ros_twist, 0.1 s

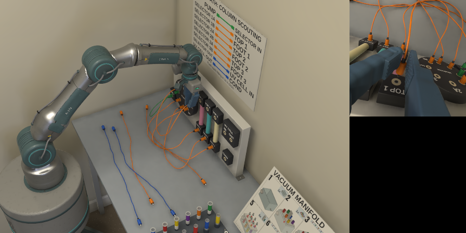R 680 -124 248, 0 0 -100, 16 99 0, 11. Base. Camera -201 -1169 1451, 44 58 -69, 79 -61 0

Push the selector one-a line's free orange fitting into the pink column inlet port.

twist: {linear: {x: 0.031, y: -0.009, z: 0.000}, angular: {x: 0.00, y: 0.00, z: 0.00}}
gripper: {position: 0.005}
cmd_vel: {linear: {x: 0.000, y: 0.000}, angular: {z: 0.00}}
